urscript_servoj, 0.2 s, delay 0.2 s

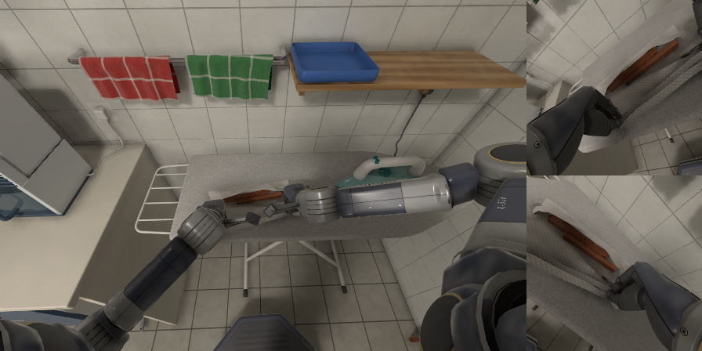R joints 41 84 -118 114 -150 61 -90, 444 -112 916, 0 0 -100, 99 12 0, 0, tips 13 45 124, 22 47 124, 4 50 126, -13 47 122, -28 48 109. L joints 52 23 -94 119 -6 -93 52, 406 98 916, 0 1 -100, -99 -12 0, 0, tips 14 -43 124, 21 -52 126, 4 -50 125, -13 -50 122, -28 -53 109. Torso joints 637. Base. Camera 110 -6 1494, 64 -4 -77, -7 -100 0
servoj([0.7106, 1.4609, -2.0666, 1.9939, -2.6093, 1.0659, -1.5646]) # right
rq_move(255) # right
set_thumb([0.013, 0.045, 0.124]) # right
set_index([0.022, 0.047, 0.124]) # right
set_middle([0.004, 0.050, 0.126]) # right
set_ring([-0.013, 0.047, 0.122]) # right
set_little([-0.028, 0.048, 0.109]) # right
servoj([0.9137, 0.4062, -1.6413, 2.0693, -0.1081, -1.6304, 0.9097]) # left
rq_move(255) # left
set_thumb([0.014, -0.043, 0.124]) # left
set_index([0.021, -0.052, 0.126]) # left
set_middle([0.004, -0.050, 0.125]) # left
set_ring([-0.013, -0.050, 0.122]) # left
set_little([-0.028, -0.053, 0.109]) # left
set_torso([0.637])
set_base([0.000, 0.000, 0.0000])

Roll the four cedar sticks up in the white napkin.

servoj([0.7087, 1.4705, -2.0577, 1.9964, -2.5951, 1.0678, -1.5687]) # right
set_thumb([0.019, 0.073, 0.110]) # right
set_index([0.020, 0.032, 0.118]) # right
set_middle([0.005, 0.040, 0.121]) # right
set_little([-0.028, 0.049, 0.109]) # right
servoj([0.9168, 0.4071, -1.6439, 2.0688, -0.1056, -1.6269, 0.9068]) # left
rq_move(218) # left
set_thumb([0.014, -0.029, 0.124]) # left
set_index([0.023, -0.065, 0.127]) # left
set_middle([0.002, -0.065, 0.126]) # left
set_ring([-0.013, -0.064, 0.122]) # left
set_little([-0.029, -0.064, 0.109]) # left
set_base([0.000, 0.000, 0.0003])
